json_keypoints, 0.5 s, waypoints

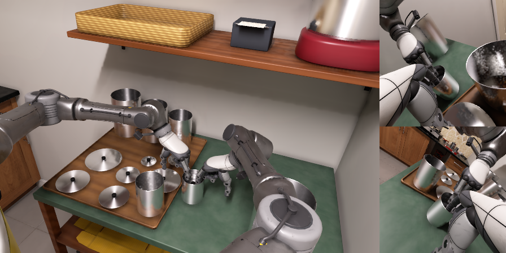R 673 88 80, 0 1 -100, -34 94 1, 57, tips 10 0 134, 16 100 135, 7 47 80, -11 43 71. L 625 226 81, 0 0 -100, -34 94 0, 58, tips 10 1 134, 16 -100 136, 7 -47 80, -11 -44 71. Base. Camera 153 -344 733, 58 62 -52, 75 -66 5
{"right": {"points": [673.8, 86.7, 199.7, 686.7, 51.3, 79.4, 660.1, 123.9, 80.1], "thumb": [10.3, 0.0, 133.6], "index": [15.7, 100.3, 135.3], "middle": [6.6, 46.8, 80.4], "ring": [-10.5, 43.3, 71.2]}, "left": {"points": [624.7, 226.0, 200.6, 612.1, 262.7, 80.5, 638.4, 188.9, 80.8], "thumb": [10.2, 0.9, 133.6], "index": [15.9, -100.4, 136.1], "middle": [7.0, -46.9, 80.1], "ring": [-10.7, -43.6, 71.4]}, "base": [0.0, 0.0, 0.000]}

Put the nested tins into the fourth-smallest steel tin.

{"right": {"points": [673.7, 90.1, 199.0, 686.5, 54.7, 78.9, 660.7, 125.7, 79.0], "thumb": [10.1, -1.9, 133.6], "index": [17.4, 92.5, 137.1], "middle": [6.6, 46.8, 80.5], "ring": [-10.5, 43.3, 71.8]}, "left": {"points": [626.3, 223.1, 199.7, 613.9, 259.2, 79.8, 639.5, 187.7, 79.7], "thumb": [9.6, 2.5, 133.6], "index": [16.6, -92.8, 137.0], "middle": [6.6, -47.0, 80.1], "ring": [-10.7, -43.6, 71.7]}, "base": [0.0, 0.1, 0.000]}
